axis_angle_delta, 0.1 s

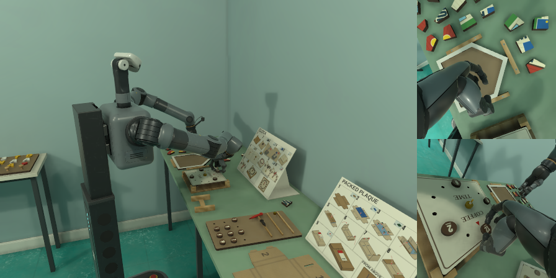R 580 80 52, 0 3 -100, -31 95 3, 10, tips 17 28 107, 26 64 108, 6 45 63, -13 42 57. L 601 355 107, 8 -70 -71, -8 -71 70, 14, tips 17 -25 107, 26 -68 109, 6 -44 74, -13 -40 67. Base. Camera -291 -1381 830, 46 83 -32, 87 -49 -2

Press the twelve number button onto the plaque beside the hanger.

right position: 0.0 0.0 -0.6; rotation: -0.01 0.02 -1.00 2.9; gripper: 0.0; thumb: 0.2 0.9 -0.3; index: -0.1 -0.7 -0.3; middle: 0.0 0.0 0.0; ring: 0.0 0.1 0.0
left position: 0.0 0.0 0.0; gripper: 1.4; thumb: 0.0 0.0 0.0; index: 0.0 0.1 0.0; middle: 0.0 0.0 0.0; ring: 0.0 0.0 0.0
base: 0.0 0.0 0.0
